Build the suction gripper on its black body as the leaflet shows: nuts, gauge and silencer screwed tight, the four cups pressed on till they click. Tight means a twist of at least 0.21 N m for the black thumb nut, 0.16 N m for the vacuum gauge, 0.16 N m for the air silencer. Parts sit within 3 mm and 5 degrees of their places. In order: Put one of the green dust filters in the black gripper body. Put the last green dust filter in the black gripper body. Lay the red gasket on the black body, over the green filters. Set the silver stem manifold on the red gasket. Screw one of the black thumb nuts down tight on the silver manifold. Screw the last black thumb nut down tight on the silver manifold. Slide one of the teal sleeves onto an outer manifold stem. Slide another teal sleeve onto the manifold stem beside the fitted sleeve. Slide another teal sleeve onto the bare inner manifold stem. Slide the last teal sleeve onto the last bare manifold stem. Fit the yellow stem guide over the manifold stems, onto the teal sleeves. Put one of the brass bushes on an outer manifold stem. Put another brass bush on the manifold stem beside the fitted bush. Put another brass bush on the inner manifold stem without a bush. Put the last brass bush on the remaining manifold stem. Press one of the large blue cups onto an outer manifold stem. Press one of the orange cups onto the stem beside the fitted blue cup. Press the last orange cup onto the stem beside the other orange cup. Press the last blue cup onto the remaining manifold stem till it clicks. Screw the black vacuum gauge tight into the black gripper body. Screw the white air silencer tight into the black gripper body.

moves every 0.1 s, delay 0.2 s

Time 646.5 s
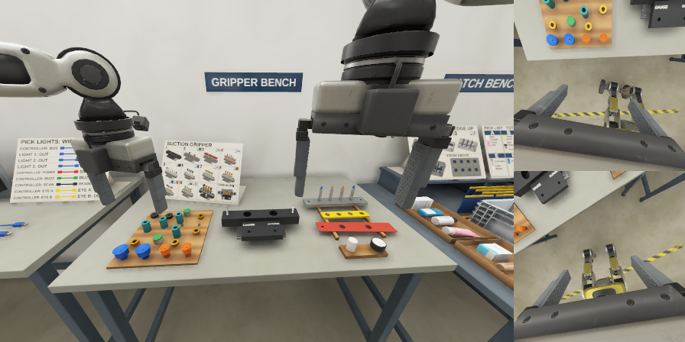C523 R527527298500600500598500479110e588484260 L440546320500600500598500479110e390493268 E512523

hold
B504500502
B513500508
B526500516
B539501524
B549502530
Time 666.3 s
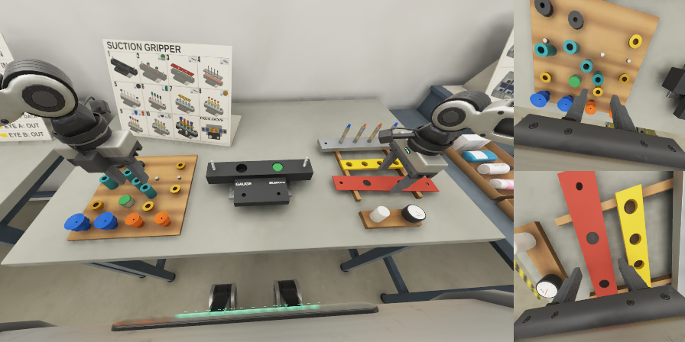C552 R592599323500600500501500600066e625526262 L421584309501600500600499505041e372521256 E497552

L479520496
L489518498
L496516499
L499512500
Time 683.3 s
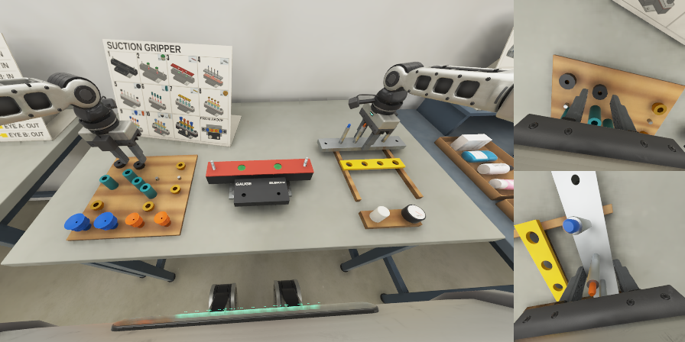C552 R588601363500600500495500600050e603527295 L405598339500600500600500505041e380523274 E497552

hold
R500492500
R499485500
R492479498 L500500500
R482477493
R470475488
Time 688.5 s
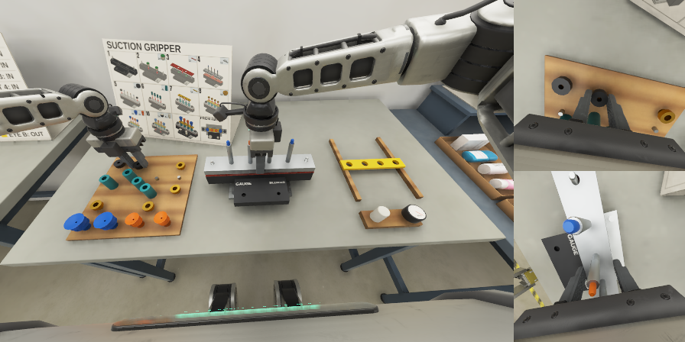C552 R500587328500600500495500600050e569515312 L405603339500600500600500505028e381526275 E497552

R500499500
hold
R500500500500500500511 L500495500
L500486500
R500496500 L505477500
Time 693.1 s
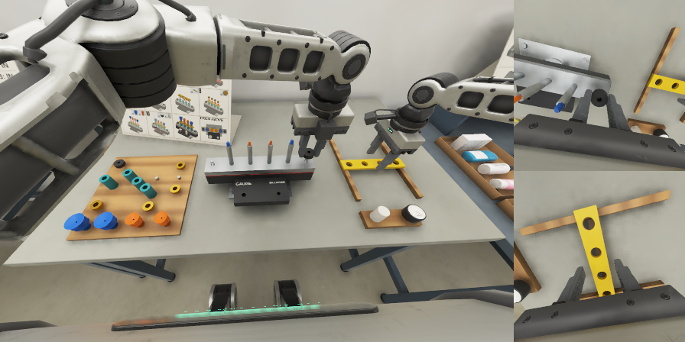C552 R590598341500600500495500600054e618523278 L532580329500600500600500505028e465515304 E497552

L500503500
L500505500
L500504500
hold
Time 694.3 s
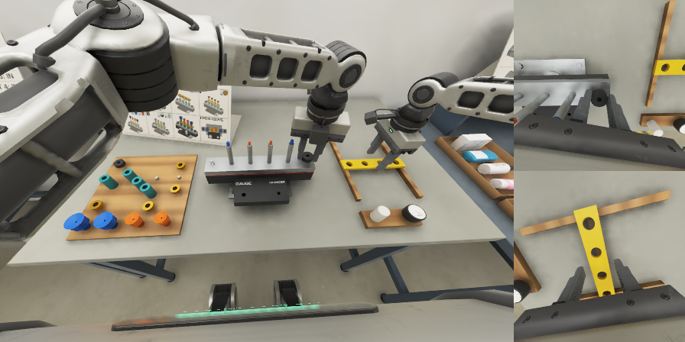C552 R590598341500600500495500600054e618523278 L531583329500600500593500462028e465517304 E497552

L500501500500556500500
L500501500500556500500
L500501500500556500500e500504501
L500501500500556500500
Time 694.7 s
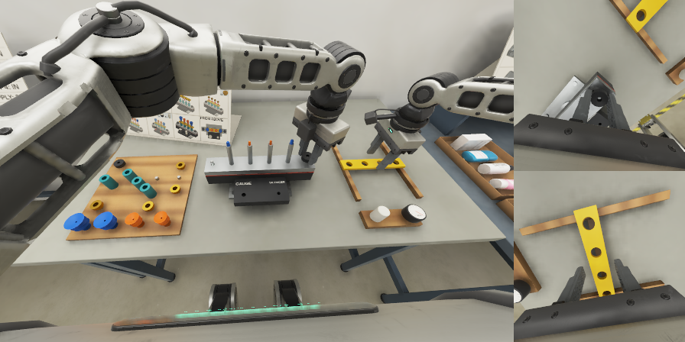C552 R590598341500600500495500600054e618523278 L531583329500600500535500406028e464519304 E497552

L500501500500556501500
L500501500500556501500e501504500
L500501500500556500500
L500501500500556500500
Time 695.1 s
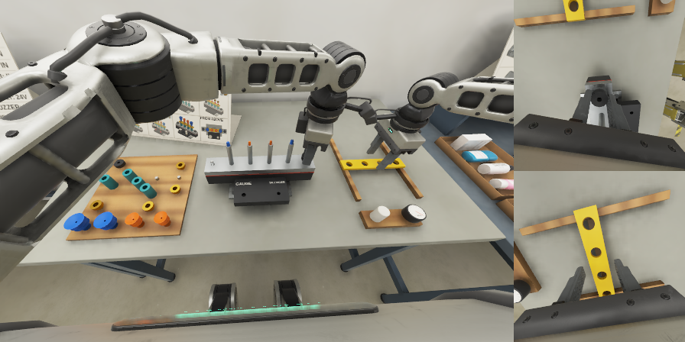C552 R590598341500600500495500600054e618523278 L531583329500600500463500407028e464520305 E497552

L500501500500556500500e499501500
L500501500500555500500
L500501501500555500500
L500501501500556500500e499502500
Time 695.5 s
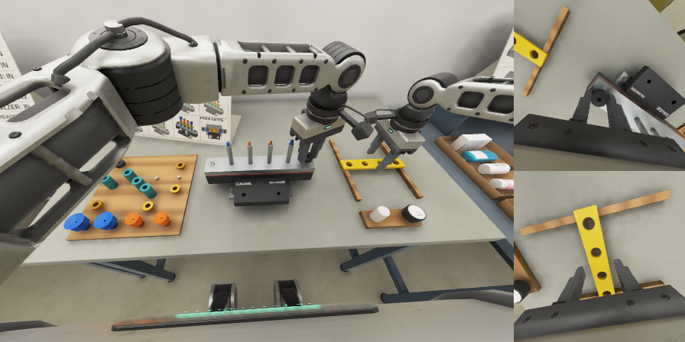C552 R590598341500600500495500600054e618523278 L531583329500600500403500474028e464521305 E497552

L500501501500555500500
L500501501500550500500
L500501500500541500500
L500501500500524500500
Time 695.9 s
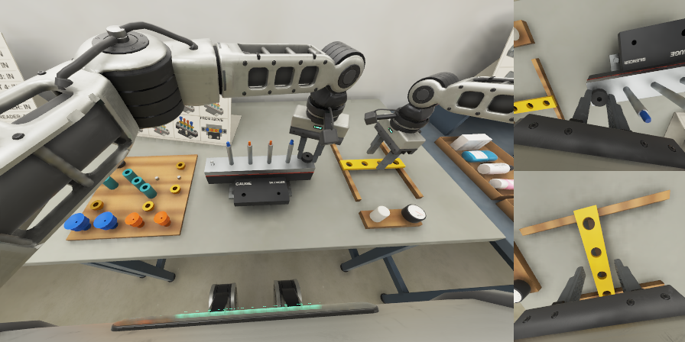C552 R590598341500600500495500600054e618523278 L531583329500600500414500551027e464523305 E497552

L499501500500509500500
hold
hold
L499501500500500500511
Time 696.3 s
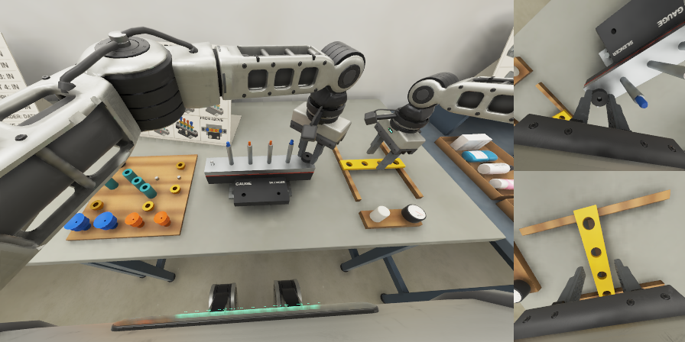C552 R590598341500600500495500600054e618523278 L531583329500600500428500569027e463524305 E497552

hold
L500500500500499500500
hold
L500500500500497500500
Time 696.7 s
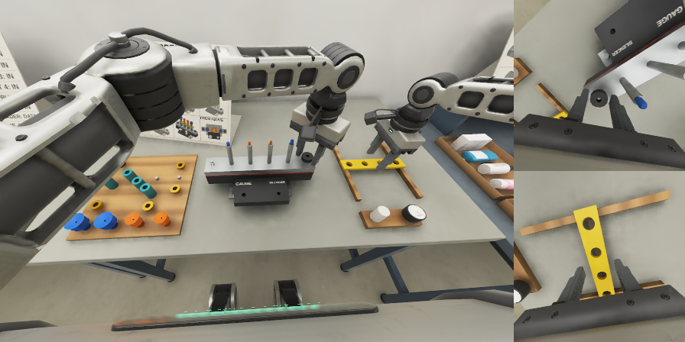C552 R590598341500600500495500600054e618523278 L531583329500600500427500569038e463524305 E497552

L500500500500482500500e501497500
L500500500500465500500
L500499500500453500500e501497500
L500500500500447500500
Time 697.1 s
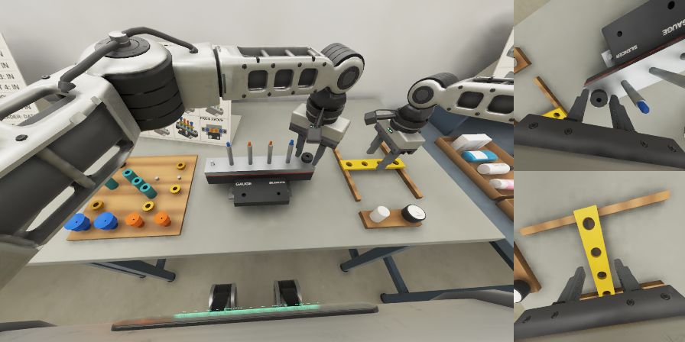C552 R590599341500600500495500600054e618523278 L531584329500600500412500547038e464524305 E497552

L500499500500445500500e502495500
L500499500500444500500
L500499500500444500500
L500501500500444500500e500496499
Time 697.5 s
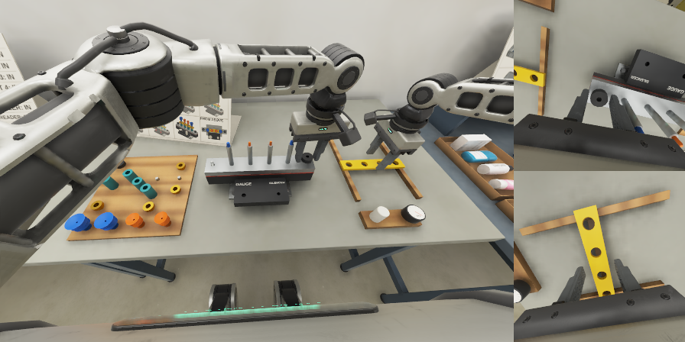C552 R590599341500600500495500600054e618523278 L531584329500600500405500469038e464522305 E497552

L500501500500444500500
L500499500500445500500
L500499500500445500500
L500500500500444500500e500494499
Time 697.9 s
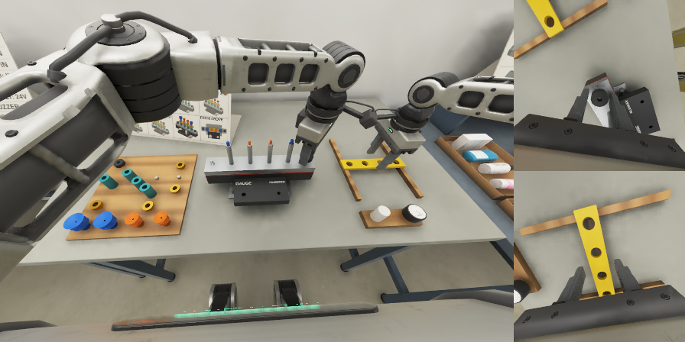C552 R590598341500600500495500600054e618523278 L531583329500600500450500413038e464520305 E497552

L500501500500444500500
L500500500500444500500
L500500500500444500500
L500500500500444500500e501495499
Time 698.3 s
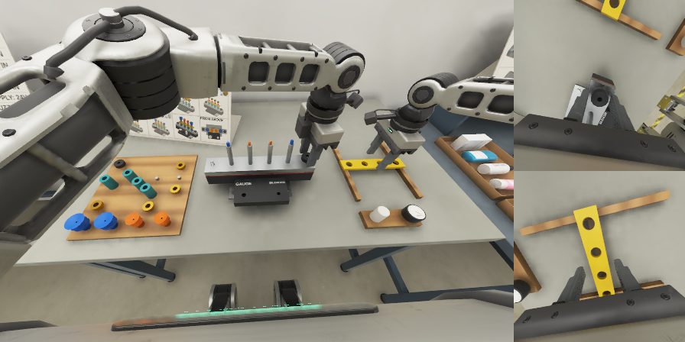C552 R590598341500600500495500600054e618523278 L531583329500600500540500409038e464519304 E497552

L500500500500444500500
L500500500500444500500e501493498
L500500500500445499500
L500499500500445499500
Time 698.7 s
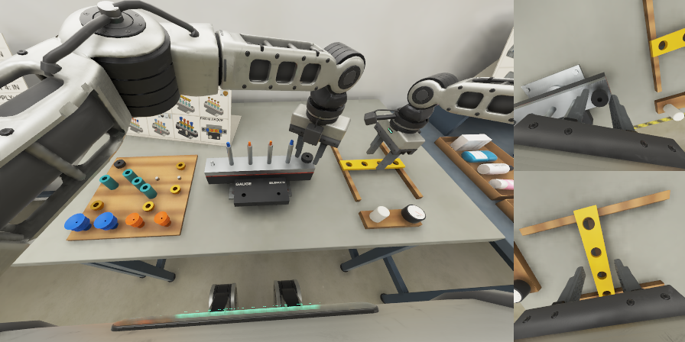C552 R590598341500600500495500600054e618523278 L531583329500600500595500469038e465517304 E497552

L500500500500444500500e502496499
L500500500500444500500
L501500500500444500500e503494498
L500500500500445500500
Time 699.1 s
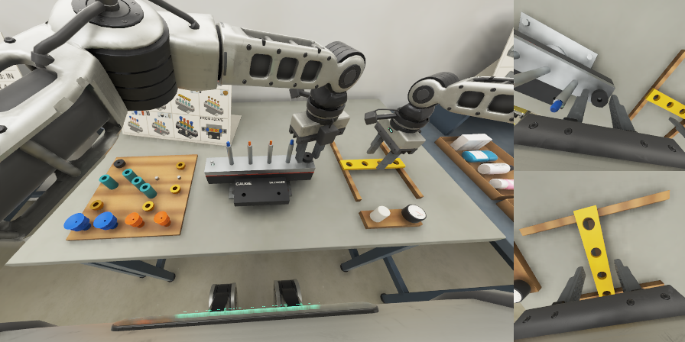C552 R590598341500600500495500600054e618523278 L531583329500600500587500549038e465515304 E497552

L500500500500450500500e502494498
L500500500500457499500
L500500500500474500500
hold
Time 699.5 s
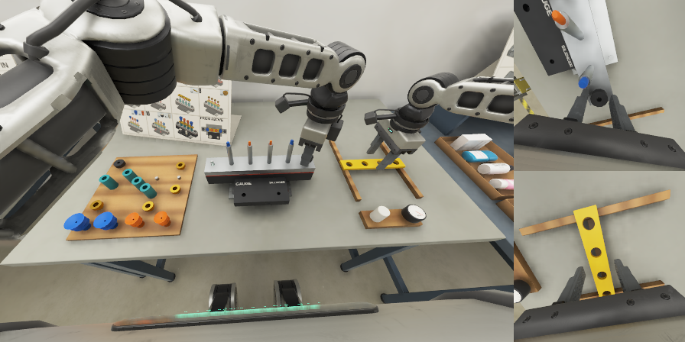C552 R590598341500600500495500600054e618523278 L531583329500600500538500593038e466513303 E497552

L500500500500499500500
L500500500500500500481
hold
hold
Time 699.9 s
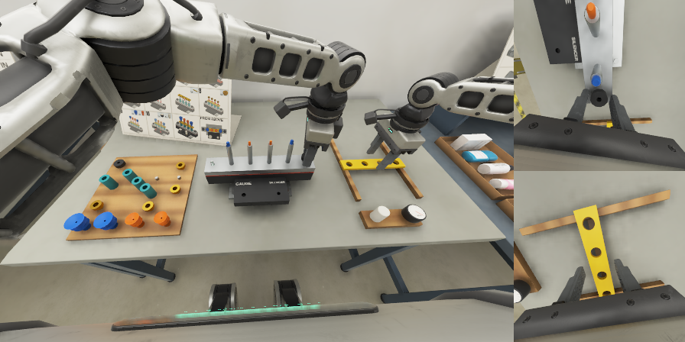C552 R590598341500600500495500600054e618523278 L531583329500600500523500597029e466513303 E497552

hold
L500500500500503500500
L500500500500519500500
L500500500500536500500e498503501
L500500500500547500500
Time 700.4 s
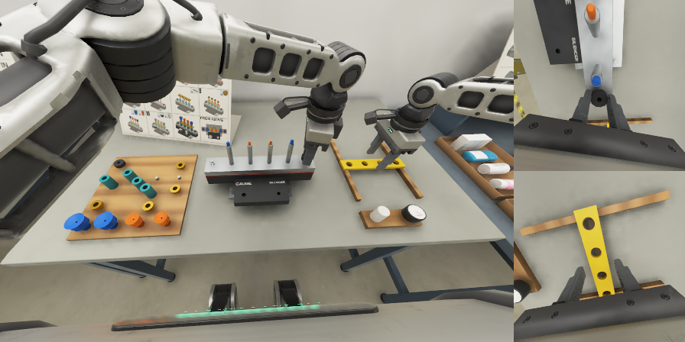C552 R590598341500600500495500600054e618523278 L531583329500600500528500596028e466513303 E497552

L500500500500553500500e498504501
L500500500500555500500
L500500500500556500500
L500500500500556500500e498503501
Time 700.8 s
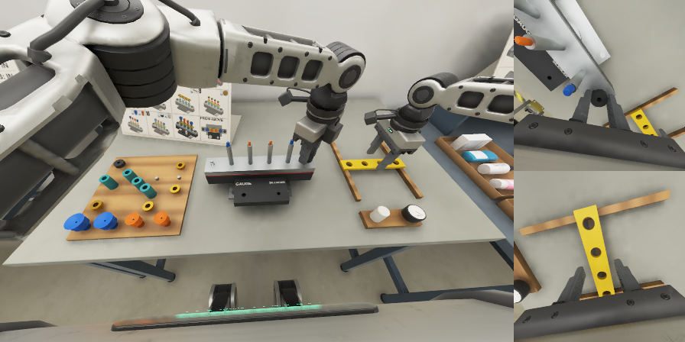C552 R590598341500600500495500600054e618523278 L531583329500600500584500554028e465515303 E497552

L500500500500556500500
L500500500500556500500
L500500500500556500500
L500500500500556500500e500504501
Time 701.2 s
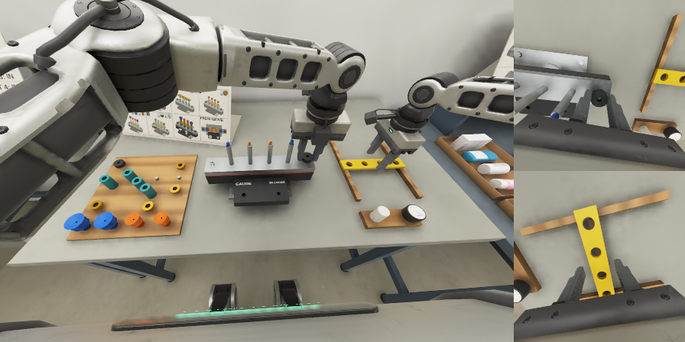C552 R590598341500600500495500600054e618523278 L531583329500600500597500474028e464518304 E497552

L500500500500555500500
L500500500500555500500e500501500
L500500500500556500500
L500500500500556500500
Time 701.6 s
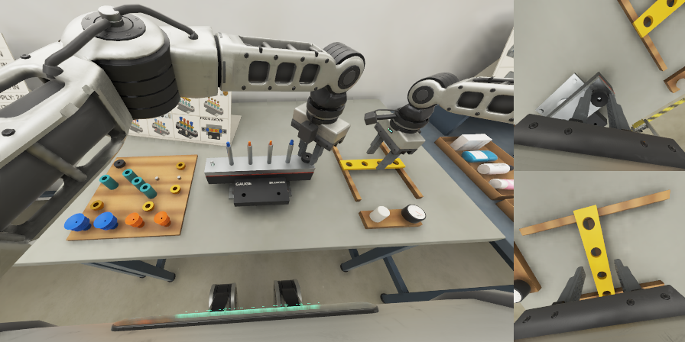C552 R590598341500600500495500600054e618523278 L531583329500600500555500416028e464519304 E497552

L499500500500556500500
L499500501500556500500e499500500
L499500501500556500500
L500500501501556500500
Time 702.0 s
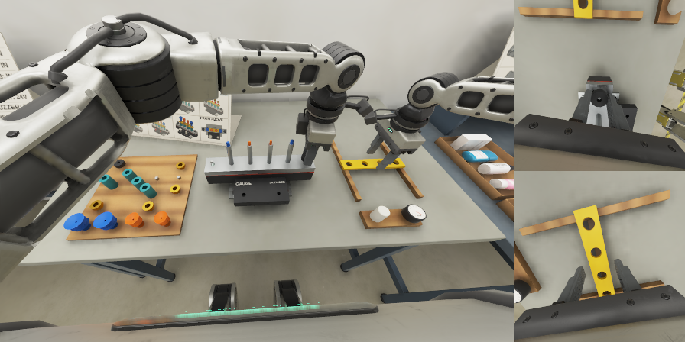C552 R589598341500600500495500600054e618523278 L531583329500600500465500406028e464521305 E497552

L500500501501556500500
L500500501501556500500e499501500
L500500501501555500500
L500500501501556500500
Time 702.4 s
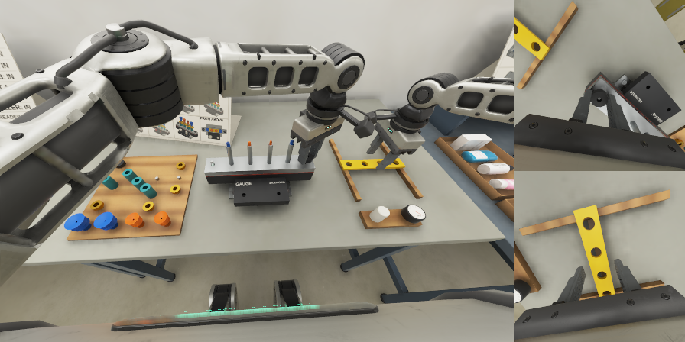C552 R590598341500600500495500600054e618523278 L531583329500600499407500464028e464522305 E497552

L500500501500555500500e501501500
L500500501500551500500
L500500501501544500500
L500500501500526500500
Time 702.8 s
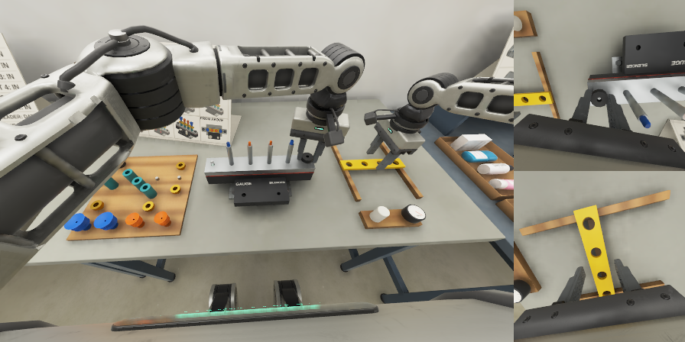C552 R590598341500600500495500600054e618523278 L531583329500600499410500543028e464523305 E497552

L500500501500509500500
hold
hold
L500500501501500500510
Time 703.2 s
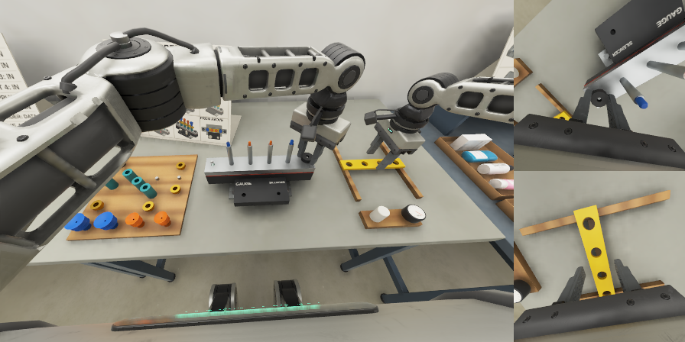C552 R590598341500600500495500600054e618523278 L531583329500600500428500570028e464524305 E497552

hold
hold
hold
L500500499500490500500
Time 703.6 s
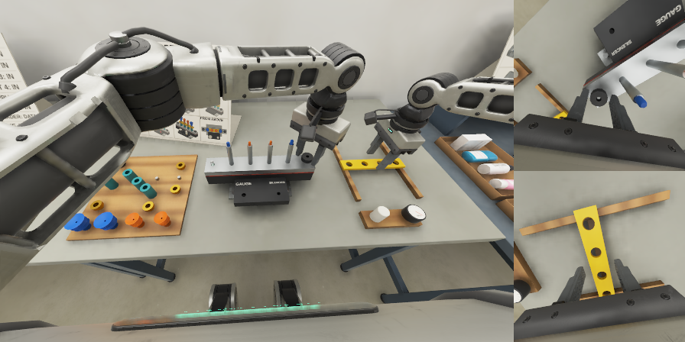C552 R590598341500600500495500600054e618523278 L531583329500600500429499570038e464524305 E497552

L500500500500473500500e501498500
L500500500500458499500
L500501500500449499500e499497500
L500501500499445500500
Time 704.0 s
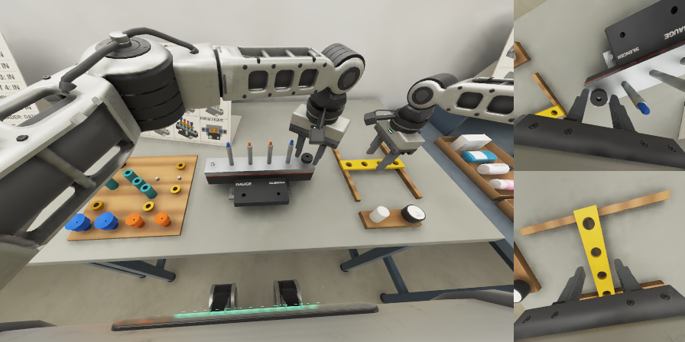C552 R590599341500600500495500600054e618523278 L531584329500600500408500540038e463524305 E497552

L501499500499444500500
L501499499500445500500e500496499
L500500499500445500500
L500500500500444500500
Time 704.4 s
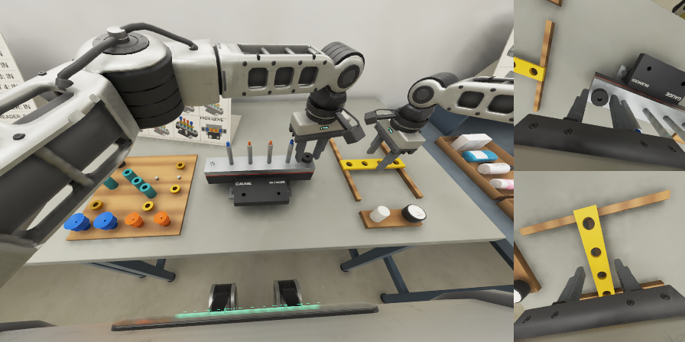C552 R590598341500600500495500600054e618523278 L531583329500600500408500460038e464522305 E497552

L500500501500444500500e502496500
L500500500500444500500
L500500500500444500500
L500501500500444500500e501496499
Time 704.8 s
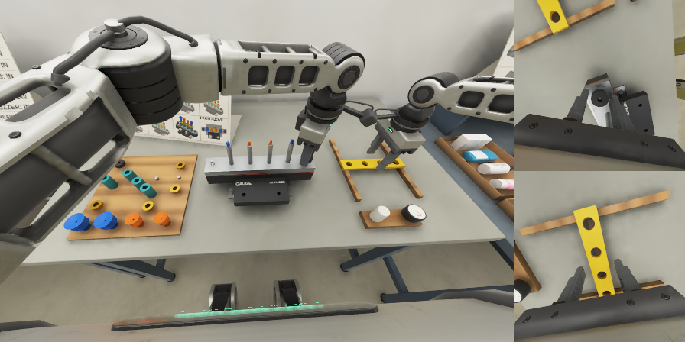C552 R590599341500600500495500600054e618523278 L531584329500600500468500405038e464521305 E497552

L500500500500444500500
L500499499500445500500
L500500500499445500500e502496499
L500500500500444500500
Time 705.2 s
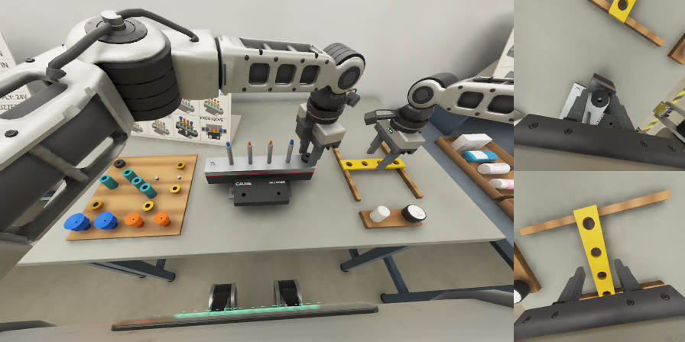C552 R590598341500600500495500600054e618523278 L531583329500600500549500413038e464520304 E497552

L500500500500444500500
L500500500500444499500e499493499
L500500500500444499500
L500500500500444500500
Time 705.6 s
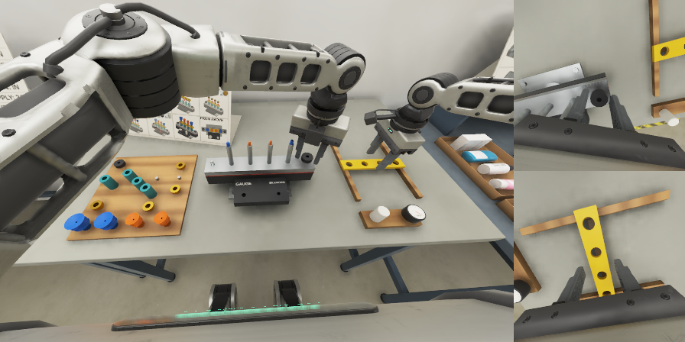C552 R590598341500600500495500600054e618523278 L531584329500600500597500478038e465517304 E497552

L500500500500445500500
L500500500500445500500e502493498
L500500500500444500500
L500499500500447500500
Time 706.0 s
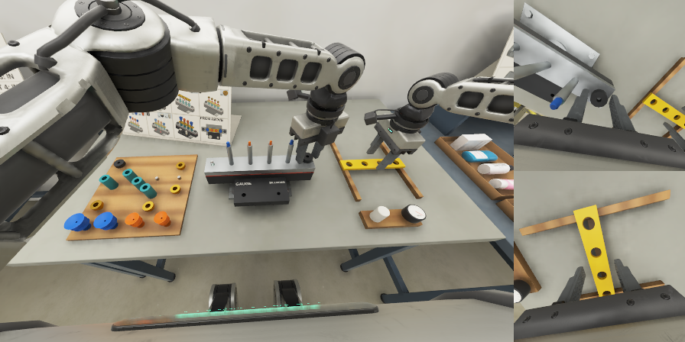C552 R590598341500600500495500600054e618523278 L531583329500600500582500557038e465515303 E497552

L500500500500452500500e501494498
L500500500500465500500
L500500500500483500500
hold
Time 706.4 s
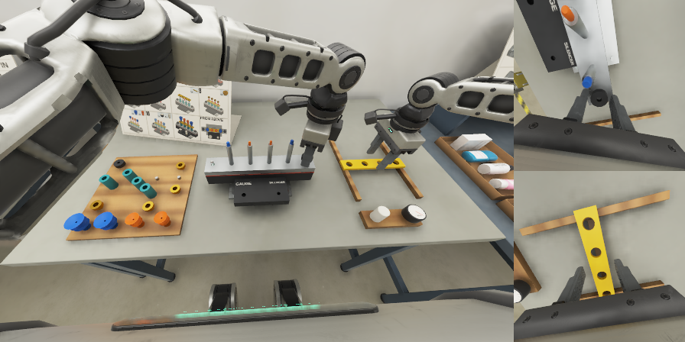C552 R590598341500600500495500600054e618523278 L531583329500600500528500596038e466513303 E497552

hold
L500500500500501500480
hold
hold
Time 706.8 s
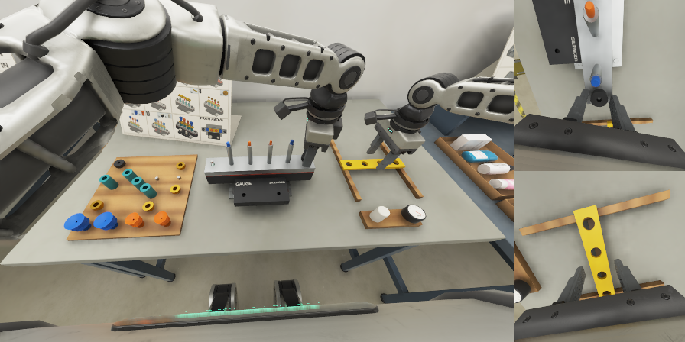C552 R590598341500600500495500600054e618523278 L531583329500600500524500597029e466513303 E497552

hold
L500500501500510500500
L500500501500527500500
L500500501500541500500
L500500501500550500500e498504501
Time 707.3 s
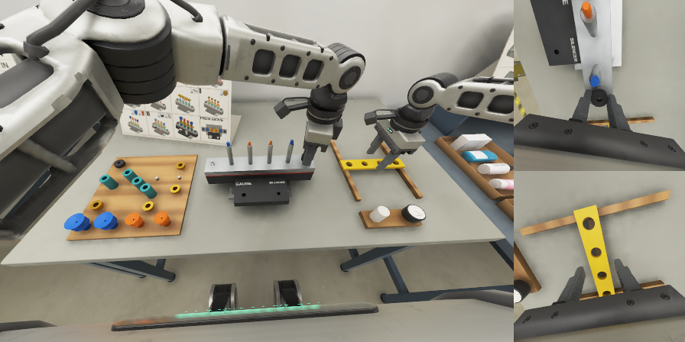C552 R590598341500600500495500600054e618523278 L531584329500600500535500594029e466514303 E497552

L500500501500555500500
L500500501500556500500
L500500501500556500500e498504501
L500500501500556500500
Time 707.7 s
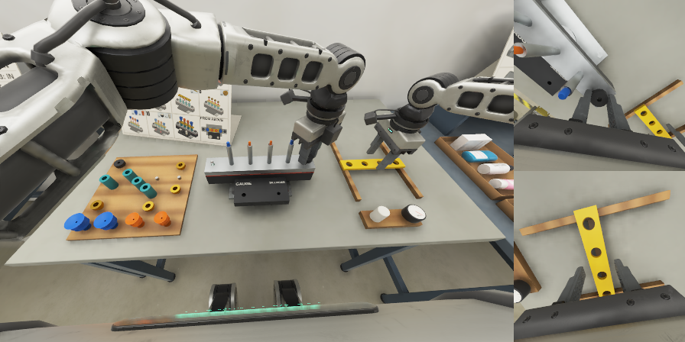C552 R590598341500600500495500600054e618523278 L531584329500600500590500544029e465516304 E497552

L500500501500556500500
L500500501500555500500e500505501
L500500501500555500500
L500500501500556500500e499502500
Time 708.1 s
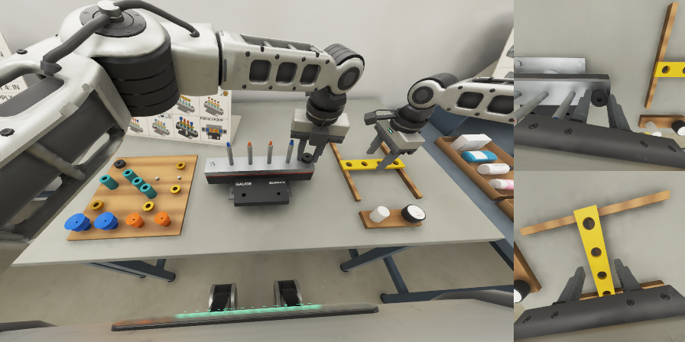C552 R590599341500600500495500600054e618523278 L531584329500600500593500463029e464518304 E497552

L500500501500556500500
L500500501500556500500
L500500501500556500500e498503500
L500500501500556500500
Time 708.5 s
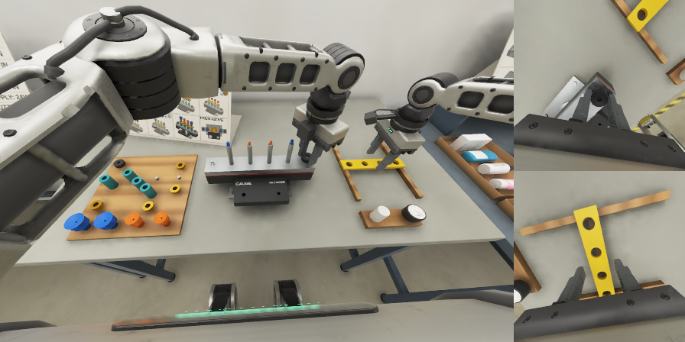C552 R590598341500600500495500600054e618523278 L531583329500600500536500407029e464520305 E497552

L500500500500556500500
L500500500500556500500e499502500
L500500500500556500500
L500500500500556500500
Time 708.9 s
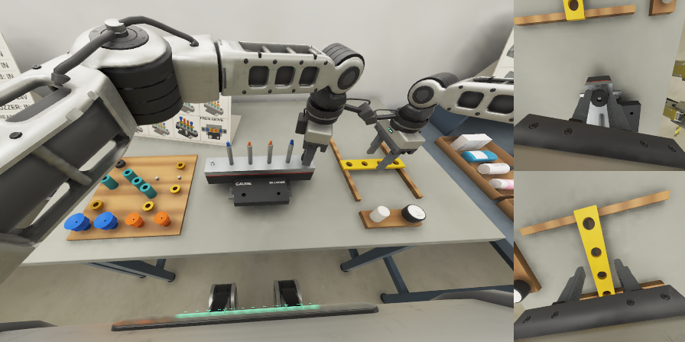C552 R590598341500600500495500600054e618523278 L531584329500600500454500411029e464521305 E497552

L500500500500556500500e499501500
L500500500500556500500
L500500500500556500500
L500500500500555500500e499502500
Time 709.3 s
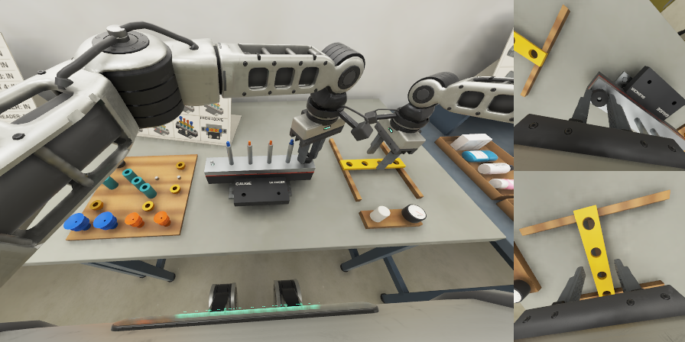C552 R590598341500600500495500600054e618523278 L531584329500600500403500474029e464523305 E497552

L500500500500553500500
L500500500500548500500
L500500500500535500500
L500500500500517500500
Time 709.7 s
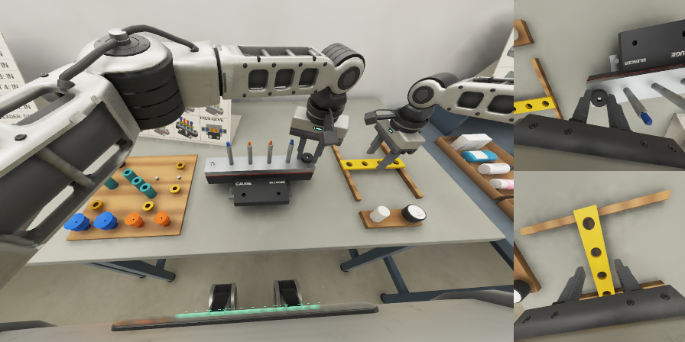C552 R590598341500600500495500600054e618523278 L531584329500600500414500551029e464524305 E497552

hold
hold
L500500500500499500510
L500500500500500500509
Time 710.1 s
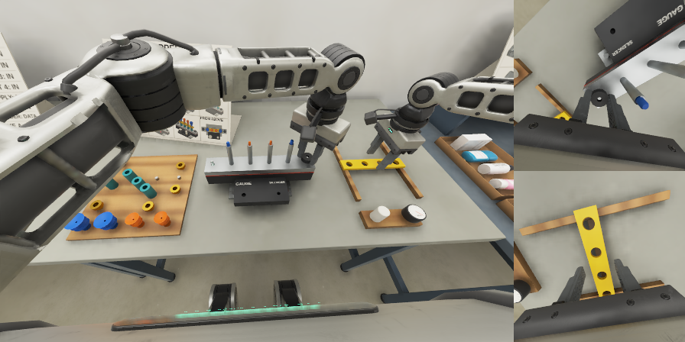C552 R590598341500600500495500600054e618523278 L531584329500600500428500570029e464524305 E497552

L500500500500500500500e501497500
Le501497500
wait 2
L500500500500497500500
L500500500500482500500
